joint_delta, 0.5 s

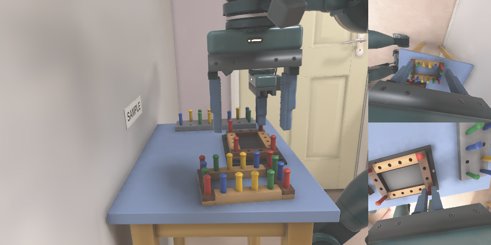R joints 100 45 -119 131 -99 69 -94, 320 -159 793, 0 0 -100, 0 -100 0, 11. L joints 103 46 -102 117 -83 84 -21, 398 168 891, 0 0 -100, 100 0 0, 80. Torso joints 305. Base. Camera 456 524 1001, 9 -95 -29, -99 -7 -7

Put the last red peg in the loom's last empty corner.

R506499505501512508499515 L501500501500501501500500
